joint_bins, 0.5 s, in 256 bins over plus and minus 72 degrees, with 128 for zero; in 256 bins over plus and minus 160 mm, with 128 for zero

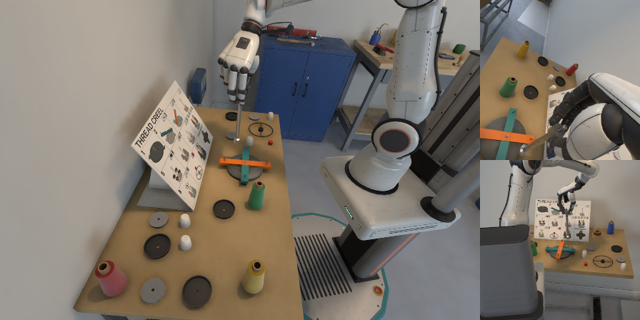R joints 48 13 97 7 97 -143, 467 -268 293, 2 -2 -100, 56 83 -1, 16, tips 22 47 176, 34 85 178, 9 84 178, -15 61 79, -31 60 72. Torso joints 508. Base. Camera 634 458 666, -18 -72 -66, -98 18 8

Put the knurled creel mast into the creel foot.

122 124 143 124 126 110 3 128 128 128 128 128 128 128 128 128 128 128 128 128 128 128 128 128 128 128
